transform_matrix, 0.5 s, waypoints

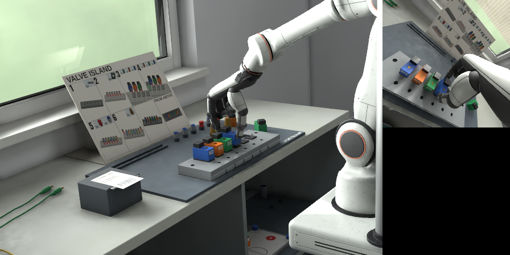R 507 -41 86, 2 -8 -100, 100 1 2, 31, tips 22 30 176, 22 100 178, 9 64 89, -14 61 79, -31 59 72. Base. Camera -564 1422 656, 61 -74 -29, -78 -62 -8
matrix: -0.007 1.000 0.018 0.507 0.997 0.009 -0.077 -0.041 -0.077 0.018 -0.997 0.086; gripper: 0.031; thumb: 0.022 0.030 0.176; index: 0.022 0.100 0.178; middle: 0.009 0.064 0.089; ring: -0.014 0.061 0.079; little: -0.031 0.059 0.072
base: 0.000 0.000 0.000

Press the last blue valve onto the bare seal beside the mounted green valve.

matrix: -0.007 1.000 0.017 0.505 0.997 0.009 -0.076 -0.041 -0.076 0.017 -0.997 0.067; gripper: 0.015; thumb: 0.026 0.070 0.165; index: 0.027 0.063 0.166; little: -0.030 0.059 0.073
